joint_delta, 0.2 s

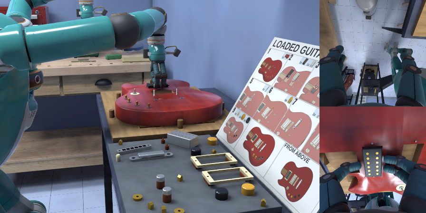R joints 123 24 -76 64 -85 93 -23, 554 66 904, 1 -1 -100, 0 -100 1, 46, tips 0 -33 130, 12 30 131, -12 30 131. L joints 112 121 -63 121 -63 102 -59, 340 417 1026, 1 0 -100, 0 -100 0, 126, tips 0 75 145, 12 -74 147, -12 -74 147. Torso joints 380. Base. Camera 287 -1158 1209, 21 93 -29, 98 -22 0

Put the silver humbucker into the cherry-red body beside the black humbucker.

R500500500500500500500503t500499500i500501500m500501500 B500500500
